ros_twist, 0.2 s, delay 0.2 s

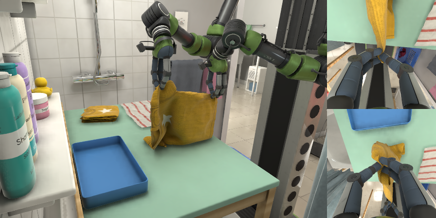R 585 24 1055, 10 14 -99, 1 -99 -14, 0, tips 0 -8 145, 12 4 146, -12 4 146. L 349 4 995, 0 0 -100, 1 -100 0, 0, tips 0 4 145, 12 -7 146, -12 -7 146. Base. Camera 895 693 1238, -41 -85 -34, -91 42 3

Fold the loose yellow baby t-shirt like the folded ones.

right_twist: {linear: {x: 0.000, y: 0.000, z: 0.000}, angular: {x: 0.00, y: 0.00, z: 0.00}}
right_gripper: {position: 0.000}
right_thumb: {thumb_x: 0.000, thumb_y: 0.000, thumb_z: 0.000}
right_index: {index_x: 0.000, index_y: 0.000, index_z: 0.000}
right_middle: {middle_x: 0.000, middle_y: 0.000, middle_z: 0.000}
left_twist: {linear: {x: 0.000, y: 0.000, z: 0.000}, angular: {x: 0.00, y: 0.00, z: 0.00}}
left_gripper: {position: 0.000}
left_thumb: {thumb_x: 0.000, thumb_y: 0.000, thumb_z: 0.000}
left_index: {index_x: 0.000, index_y: 0.000, index_z: 0.000}
left_middle: {middle_x: 0.000, middle_y: 0.000, middle_z: 0.000}
cmd_vel: {linear: {x: 0.000, y: 0.000}, angular: {z: 0.00}}
